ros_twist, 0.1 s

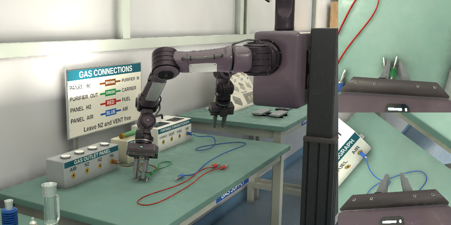R 467 -319 838, 29 -31 -91, -72 -69 0, 31. L 474 338 758, -12 41 -90, 96 27 0, 21. Base. Camera -529 1766 1307, 51 -84 -17, -85 -52 0

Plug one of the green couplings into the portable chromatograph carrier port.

right_twist: {linear: {x: 0.000, y: 0.000, z: 0.000}, angular: {x: 0.00, y: 0.00, z: 0.00}}
right_gripper: {position: 0.031}
left_twist: {linear: {x: 0.000, y: 0.000, z: 0.000}, angular: {x: 0.00, y: 0.00, z: 0.00}}
left_gripper: {position: 0.021}
cmd_vel: {linear: {x: 0.000, y: 0.000}, angular: {z: 0.00}}
